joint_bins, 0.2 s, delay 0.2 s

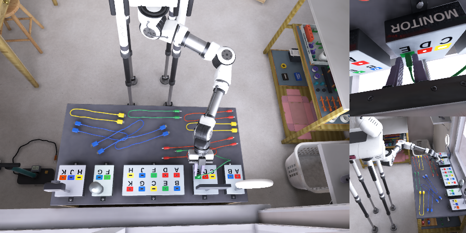R joints -69 84 103 94 -59 -40 -35, 879 188 847, 67 -4 -74, 7 100 1, 20. Torso joints 661. Base. Camera 1049 -59 1980, -38 13 -92, 9 99 10

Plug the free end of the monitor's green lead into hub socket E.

126 135 126 132 114 122 128 45 130 128 128 128
